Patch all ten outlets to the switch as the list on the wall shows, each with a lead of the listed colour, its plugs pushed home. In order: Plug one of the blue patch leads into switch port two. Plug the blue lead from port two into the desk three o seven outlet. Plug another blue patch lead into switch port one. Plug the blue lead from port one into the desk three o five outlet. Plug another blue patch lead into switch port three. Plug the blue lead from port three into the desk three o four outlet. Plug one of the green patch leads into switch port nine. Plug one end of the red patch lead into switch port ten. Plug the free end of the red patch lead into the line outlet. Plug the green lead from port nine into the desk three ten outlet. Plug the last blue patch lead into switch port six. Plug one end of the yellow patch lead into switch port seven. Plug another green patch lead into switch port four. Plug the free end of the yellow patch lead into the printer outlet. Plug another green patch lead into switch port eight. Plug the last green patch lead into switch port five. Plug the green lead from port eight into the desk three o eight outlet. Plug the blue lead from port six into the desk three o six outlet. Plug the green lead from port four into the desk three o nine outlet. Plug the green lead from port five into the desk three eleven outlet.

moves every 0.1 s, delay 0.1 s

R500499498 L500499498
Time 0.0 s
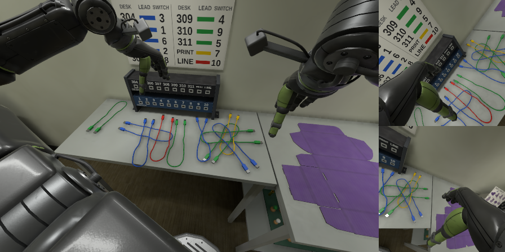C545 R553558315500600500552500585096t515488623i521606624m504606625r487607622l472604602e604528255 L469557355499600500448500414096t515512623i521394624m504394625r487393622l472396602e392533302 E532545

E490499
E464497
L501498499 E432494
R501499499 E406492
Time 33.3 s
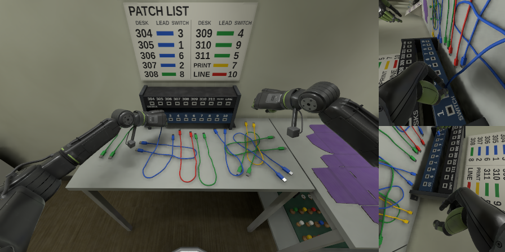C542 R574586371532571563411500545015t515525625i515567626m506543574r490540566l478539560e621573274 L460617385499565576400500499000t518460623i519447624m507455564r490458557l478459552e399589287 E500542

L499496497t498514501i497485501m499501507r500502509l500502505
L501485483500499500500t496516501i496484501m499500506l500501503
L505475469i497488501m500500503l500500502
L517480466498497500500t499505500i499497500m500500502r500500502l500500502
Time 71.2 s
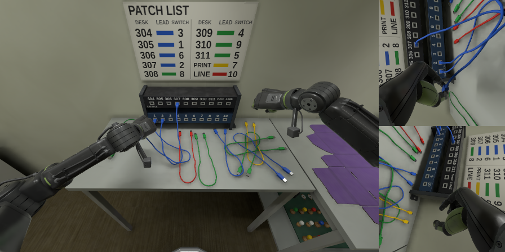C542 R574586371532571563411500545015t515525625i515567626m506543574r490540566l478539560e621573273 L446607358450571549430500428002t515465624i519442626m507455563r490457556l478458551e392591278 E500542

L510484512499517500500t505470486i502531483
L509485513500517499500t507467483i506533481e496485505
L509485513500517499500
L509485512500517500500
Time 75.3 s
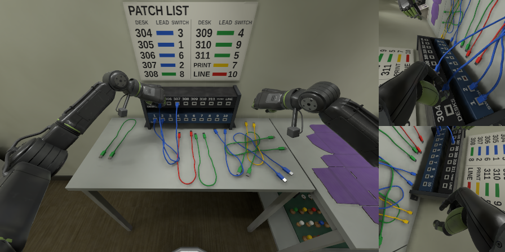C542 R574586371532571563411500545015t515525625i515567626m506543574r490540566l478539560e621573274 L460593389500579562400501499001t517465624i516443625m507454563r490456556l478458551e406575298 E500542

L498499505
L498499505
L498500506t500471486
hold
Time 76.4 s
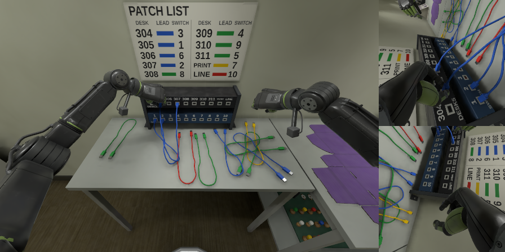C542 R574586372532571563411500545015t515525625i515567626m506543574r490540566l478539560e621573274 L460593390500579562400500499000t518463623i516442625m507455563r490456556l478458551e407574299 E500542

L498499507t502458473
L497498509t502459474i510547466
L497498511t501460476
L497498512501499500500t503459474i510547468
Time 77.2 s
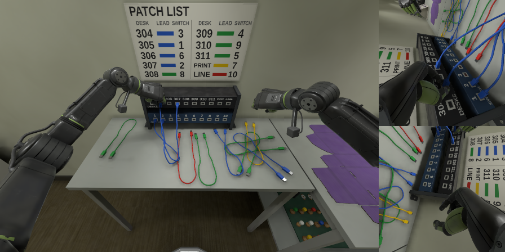C542 R574585372532571563411500545015t515525625i515567626m506543574r490540566l478539560e621573275 L459592392500579561400500500000t523457621i516436626m507455563r490456556l478458551e409573301 E500542

hold
hold
L499499509
L498499510
hold
L498499510502498500500t500464476i511551467
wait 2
L499500504t498480490i504530488
L499500499t499500500i500500501
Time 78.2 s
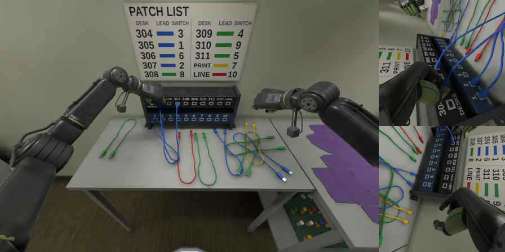C542 R574585372532571563411500545015t515525625i515567626m506543574r490540566l478539560e621573275 L459592392500579561400500501000t524457621i516436626m507455563r490456556l478458551e408573301 E500542

L499500498t500502500i500498500
L499501497t500502499i499496499
L501501491506499499500
L502501483512499499500
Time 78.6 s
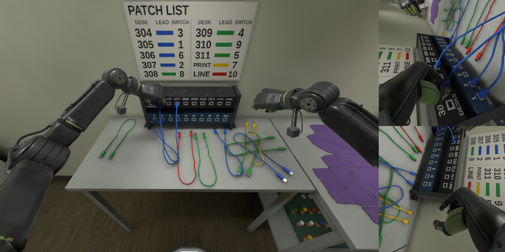C542 R574586371532571563411500545015t515525625i515567626m506543574r490540566l478539560e621573273 L459592390499578563400500499001t524460621i516433626m507455563r490456556l478458551e405575296 E500542

L503502479514500499500i500502500
L503503480513501499500t500499500e480511482
L502503488507500500500t500501500m500500501e489505490
L501501496502500500500t497506502i500502500m500501505r500500503l500500502
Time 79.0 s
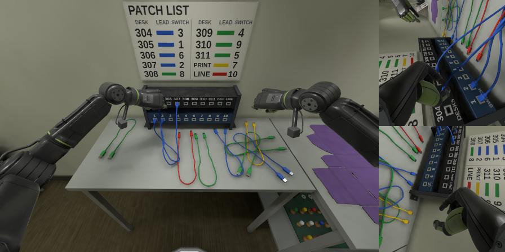C542 R574586371532571563411500545015t515525625i515567626m506543574r490540566l478539560e621573273 L460593383499565576400500499001t524460621i516434625m507455563r490456556l478458551e397581289 E500542

Lt494508503i499501500m500502507r500502506l501502505
Lt493508503i499501500m499502507r500502504l500501503
Lr500502505l501502505
Lt497503501r500502503l500501504
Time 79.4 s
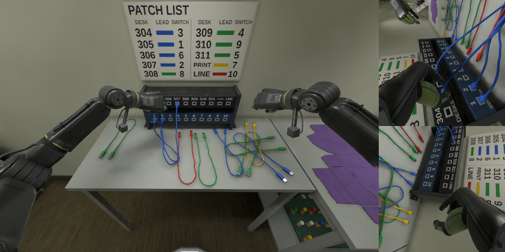C542 R574586371532571563411500545015t515525625i515567626m506543574r490540566l478539560e621573273 L460594383499564577400500499007t518468624i515435625m506458570r490458561l478459555e397581289 E500542

L499498498m500500502r500502504
L499497498t499501500m500500502r500500502
Lr500500502l500500501
Lm500499502
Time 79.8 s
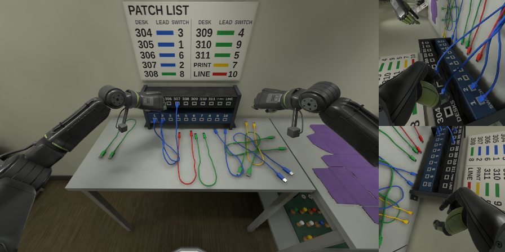C542 R574586371532571563411500545015t515525625i515567626m506543574r490540566l478539560e621573273 L460593383499564577400500499009t516470624i515435625m506458573r490460566l478461559e397581289 E500542

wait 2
Lt499496500i500505500m500499501
L500499500
L500499504i501505500
L499499508t500496500i501506500
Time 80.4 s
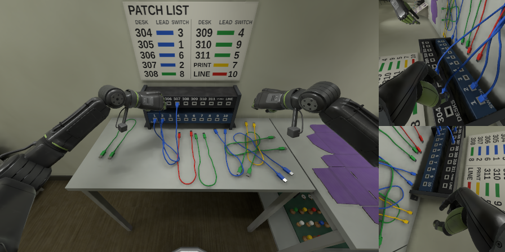C542 R574586371532571563411500545015t515525625i515567626m506543574r490540566l478539560e621573273 L460593384499564577400500499005t515467624i515439626m506456574r490460566l478461559e397581290 E500542

L498499509t500496500
L499499509t501500500i500502499
L499499505t502484494i503517492m500500499r500500499l501500499
Lt504469485i506531483m500500497r500500497l501500497
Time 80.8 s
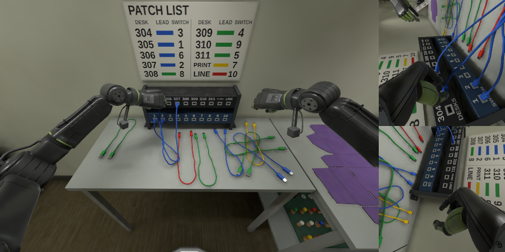C542 R574586371532571563411500545015t515525625i515567626m506543574r490540566l478539560e621573273 L460593388499564577400500499003t515467625i516441626m506456574r490460566l478461559e399580291 E500542

Lt505459477i508539475
L499498499m500500497r500500497
Lm500500497r500500497l501500498
L500498502m500500497l501499498
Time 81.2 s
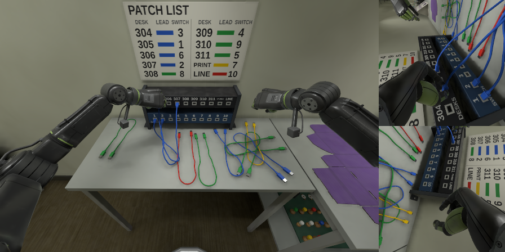C542 R574586371532571563411500545015t515525625i515567626m506543574r490540566l478539560e621573273 L460593388499564577400500499000t516464624i516442625m506456571r490460563l479461556e399580291 E500542

L500498505m500500497r500500497l500499498
L499498507t504462478m500500497r500500497l500500498
L499499507
L499500507t503463479i508540475m500500497r500499497l500499498
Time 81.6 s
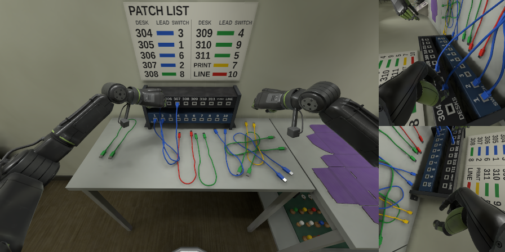C542 R574586372532571563411500545015t515525625i515567626m506543574r490540566l478539560e621573274 L460593389500565576400500499000t517463623i516441625m506456567r490460559l479460554e401580293 E500542

L499500507501499500500
L499499508m500500497l500499498
hold
L499500508t503463478m500499498r500499499l500499499
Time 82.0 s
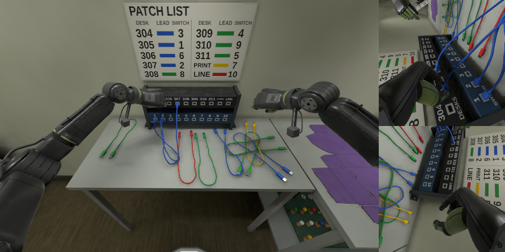C542 R574586372532571563411500545015t515525625i515567626m506543574r490540566l478539560e621573275 L460593390499565576400500499000t518463623i516441625m507456564r490459557l478459551e401580294 E500542

L499500508
hold
Lt503463479r499498499
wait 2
L499499500500500500500t500480492i503522491r500501500
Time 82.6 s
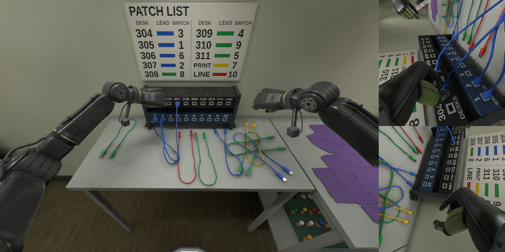C542 R574585372532571563411500545015t515525625i515567626m506543574r490540566l478539560e621573275 L460593390499565576400500499000t519463623i516441625m507455563r490457556l478458551e401580294 E500542

L499498498501500500500t499500500i500501500
Lt500502500i499498500
L499500497t498503499i495496499
L499499493
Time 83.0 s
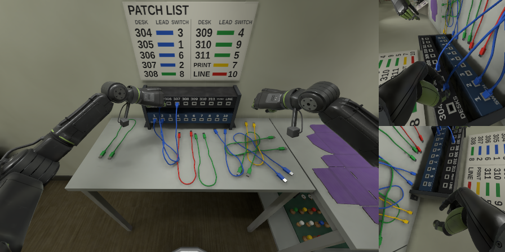C542 R574586371532571563411500545015t515525625i515567626m506543574r490540566l478539560e621573273 L460593389499564577400500499004t519466623i517438626m507455563r490458556l478458551e400580292 E500542

L500499489t500502500
L500499488t499502501m500501502r500500502l500501501
L499500488500499500500t498503501i499499500m500501506r500501504l500500503
L499500492t497502501m500502507r500501507l500501504
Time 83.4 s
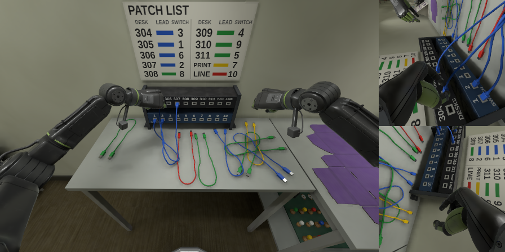C542 R574586371532571563411500545015t515525625i515567626m506543574r490540566l478539560e621573273 L460593384498564577400500498008t518469623i516436625m507456566r490459558l478458553e397580290 E500542

Lt498502501m500501507r500501506l501502506
Lt498501501m500500505
Lr500500502l500501502
Lm500500502r500500502l500500502
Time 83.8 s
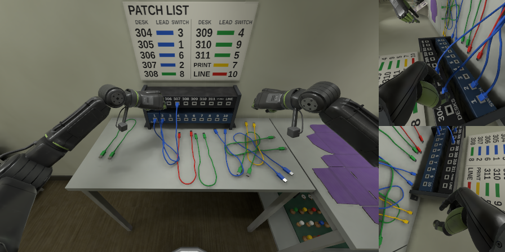C542 R574586371532571563411500545015t515525625i515567626m506543574r490540566l478539560e621573273 L460593384498564577400500498009t515470624i516436625m507457572r490460564l478460558e397581289 E500542

Lm500500502r500500502
Lt500495500i500503501r500500502l501501502
hold
L500499501500501499500t500495500i500504500
L500499505t500495500i501506500
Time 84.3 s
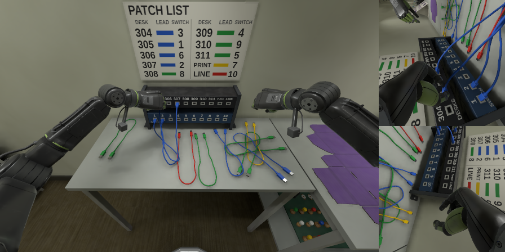C542 R574586371532571563411500545015t515525625i515567626m506543574r490540566l478539560e621573273 L460593385499564577400501499002t515465625i516439626m507457574r490460566l479461560e397581289 E500542

L500500508500500500500t500495500i501506500
L500499509t500499500i500502500
L500500507t501484494i502518493m500500499r500500499l500500499
Lt503470486i505529485m500500497r500500497l500500497
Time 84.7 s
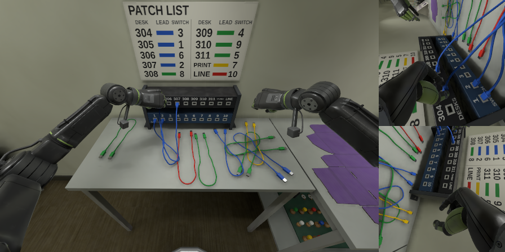C542 R574586371532571563411500545015t515525625i515567626m506543574r490540566l478539560e621573273 L460593388499564577400500499001t516465625i516441626m507457574r490460566l479461560e400580292 E500542

L499499500t502472487i505526487l501500497
Lt503469485i506529485m500500497r500500497
Lt502477490i504523490m500500497r500500497l501499497
L500499501t501481493i503520492m500500497
L500498504t502476490i505524489m500500497r500500497
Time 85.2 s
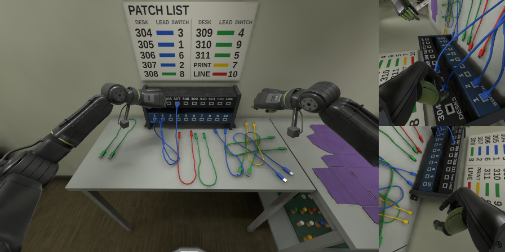C542 R574586371532571563411500545015t515525625i515567626m506543574r490540566l478539560e621573273 L460593388499564577400500499000t516464624i516441625m507457569r490460561l479460555e400580292 E500542

L499498506t502472487i505527487m500500497r500500497l500500498
L499499507t502468484i506531484m500500497l500500498
L499499508t502464481i507534480m500500497r500499497l500500498
L499499509t503461478i508537477m500500497l500499498
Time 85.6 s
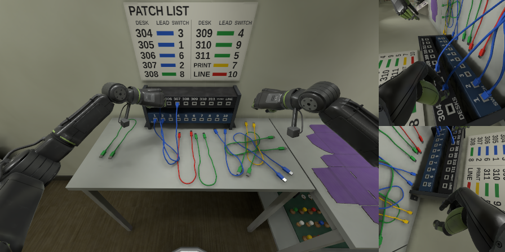C542 R574586372532571563411500545015t515525625i515567626m506543574r490540566l478539560e621573275 L460593389499565576400500499000t518464624i517441625m507456566r490460559l479460553e401580294 E500542

L499499510t503460477i508539475m500499498
L499499510m500499498r499499499
L499500510l500499499
L499500511
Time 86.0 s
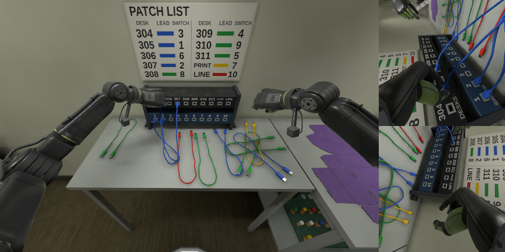C542 R574585372532571563411500545015t515525625i515567626m506543574r490540566l478539560e621573275 L460593390499565576400500499000t519463624i516441625m507455563r490459557l479459551e402580295 E500542

Lt502461477r500498499
hold
hold
L500499500t501463480i508537478
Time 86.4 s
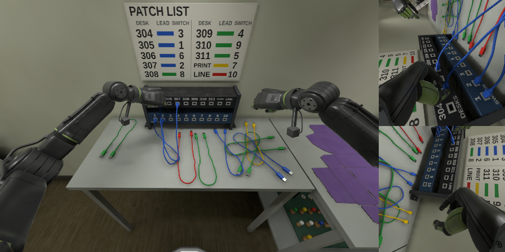C542 R574585372532571563411500545015t515525625i515567626m506543574r490540566l478539560e621573275 L460593391499565576400500499000t521462623i516441625m507455563r490457556l478458551e402580295 E500542

L499498498501500500500t500465481i507536479
L499498500501505500500t500466482i507535480
L498497500501510500500t501467483i507534482
L499497500501508499500t500468483i506533482
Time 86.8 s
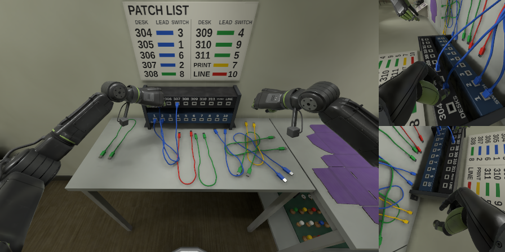C542 R574586372532571563411500545015t515525625i515567626m506543574r490540566l478539560e621573274 L460593389503564576400499504000t520462624i516441625m507455563r490457556l478458551e401580293 E500542

Lt500469484
L500498500
L500498500500500500500t499470485i506533483
hold
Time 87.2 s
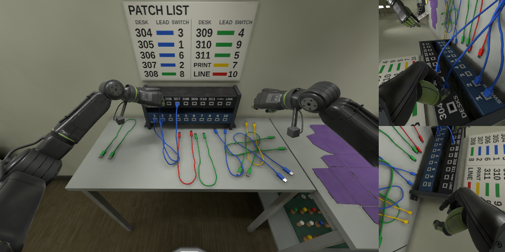C542 R574586371532571563411500545015t515525625i515567626m506543574r490540566l478539560e621573273 L460592389507564576400500509000t521462623i516440625m507455563r490457556l478458551e402580293 E500542

Li506532483
L500499499500500500500
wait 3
Lt499474488i505528486
L499498499t499489496i502513496
Lt500501500i500499500
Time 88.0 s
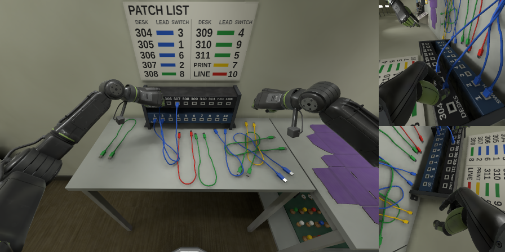C542 R574586371532571563411500545015t515525625i515567626m506543574r490540566l478539560e621573273 L460593389507564576400500509000t520462623i516440626m507455563r490457556l478458551e402580293 E500542

Lt500503500i499497500
L500498499t500504500i500496500
Lt499504500i499497500
hold
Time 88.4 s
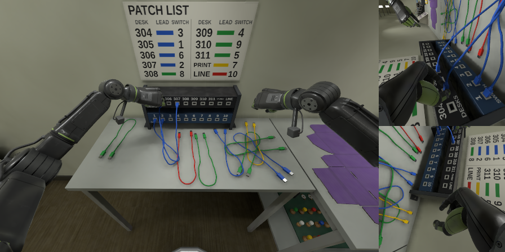C542 R574586371532571563411500545015t515525625i515567626m506543574r490540566l478539560e621573273 L460592389507564576400500509006t520466624i515436626m507455563r490457556l478458551e402580293 E500542

L499499498t498503500i500500499m500500502r500501502l500501501
Lt497503501m500501507r500502506l500502505
Lt496503501m499500506r500502504l500501504
Lm499500503r500503504l501501506
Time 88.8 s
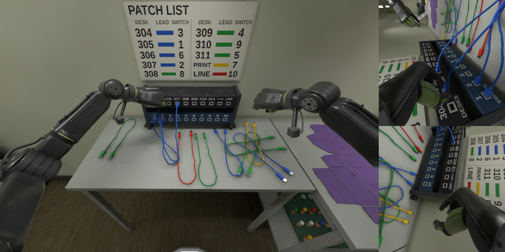C542 R574586371532571563411500545015t515525625i515567626m506543574r490540566l478539560e621573273 L459592389507564576400500509010t517470624i515436625m506456568r490459560l478460555e401580293 E500542

L500500495501497500500m500502504r500502504
L500502490501494499500t499500500m500501504l501501504
L501503487500493499500m500501504l500500502
L502503486500494500500r500500502
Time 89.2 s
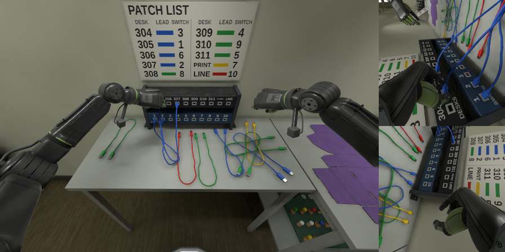C542 R574586371532571563411500545015t515525625i515567626m506543574r490540566l478539560e621573273 L460593386501564577400500502009t516471625i515435625m506457572r490461564l479461559e399581290 E500542

L502501490501496500500m500499502l500500501
Lr500499501
Lr500499501
hold
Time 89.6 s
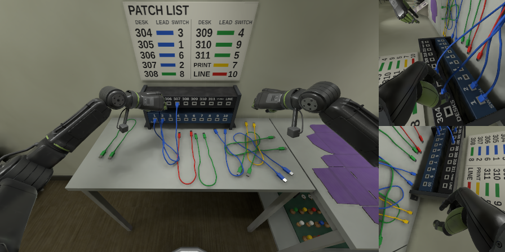C542 R574586371532571563411500545015t515525625i515567626m506543574r490540566l478539560e621573273 L460594384499563577400500498010t515471625i515436625m506457574r490460566l478461560e397582289 E500542

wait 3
L500499499
hold
hold
L499499499499500500500t500496500i500502501
L499499500t500495500i500503501
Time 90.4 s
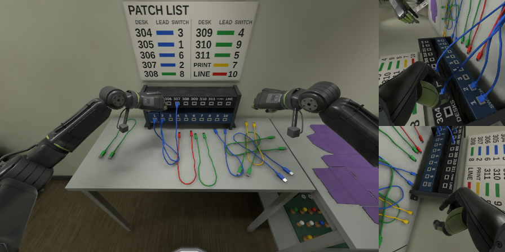C542 R574586371532571563411500545015t515525625i515567626m506543574r490540566l478539560e621573273 L460594384499564577400500498009t515470625i515436625m506457574r490460566l478461560e397581289 E500542

L499499503499500500500t500495500i500504500
L499499506t499495500i500506500
L499499508t499495500i500506500
L499500508t499499499i500502499
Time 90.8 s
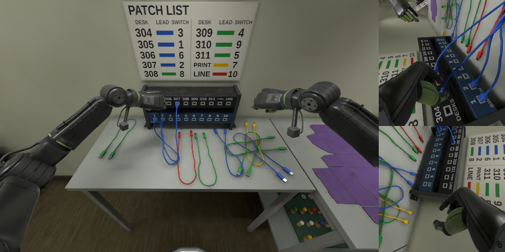C542 R574586371532571563411500545015t515525625i515567626m506543574r490540566l478539560e621573273 L460594386499565576400500498003t515466625i515439626m506456574r490460566l478461560e399581291 E500542

Lt502483493i503517493m500500499r500500499l501500499
L499499501t504468484i506531483m500500497r500500497l501500497
Lt506459476i509539475
Lm500500497r500500497
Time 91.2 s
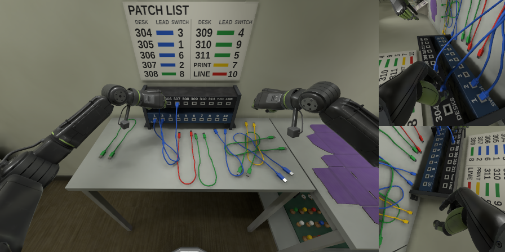C542 R574586371532571563411500545015t515525625i515567626m506543574r490540566l478539560e621573273 L460594388499565576400500498000t516463624i516441625m506456572r490460564l479461557e400581291 E500542

Lm500500497r500500497l501500497
L500498502t505461478m500500497
L500498504i509539476m500500497r500500497
L499498506m500500497r500500497l500500498
